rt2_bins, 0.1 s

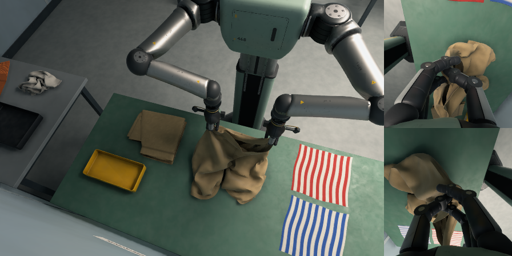R 367 -112 192, 7 0 -100, -99 -12 -7, 0, tips 0 -1 142, 23 -12 140, 0 14 151, -23 -12 139. L 357 169 196, 10 0 -99, 99 0 10, 0, tips 0 -1 140, 23 14 139, 0 -14 150, -23 -1 142. Base. Camera 911 98 1280, -41 -25 -88, -35 93 -10

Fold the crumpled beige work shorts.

0 132 125 134 128 127 122 255 128 128 128 128 128 128 128 128 128 128 128 128 132 129 134 128 128 128 255 128 128 128 128 128 128 128 128 128 128 128 128 128 128 128
